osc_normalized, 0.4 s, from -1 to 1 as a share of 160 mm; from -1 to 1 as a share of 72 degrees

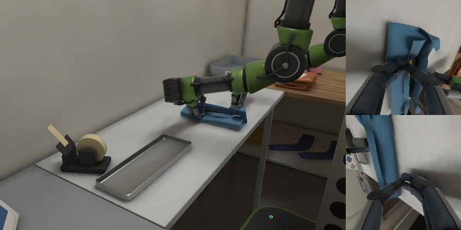R 334 15 31, -4 71 -71, 4 -71 -71, 0, tips 0 -5 145, 12 4 146, -12 4 147. L 415 134 27, 3 -57 -82, 4 -82 58, 0, tips 0 8 147, 12 -2 147, -12 -2 146. Base. Camera -139 1041 470, 56 -73 -39, -79 -61 1

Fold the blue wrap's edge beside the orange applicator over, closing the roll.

[0.000, 0.000, 0.000, 0.000, 0.000, 0.000, 1.00, 0.000, 0.000, 0.000, 0.000, 0.000, 0.000, 0.000, 0.000, 0.000, 0.000, 0.000, 0.000, 0.000, 0.000, 0.000, 1.00, 0.000, 0.000, 0.000, 0.000, 0.000, 0.000, 0.000, 0.000, 0.000, 0.000, 0.000, 0.000]
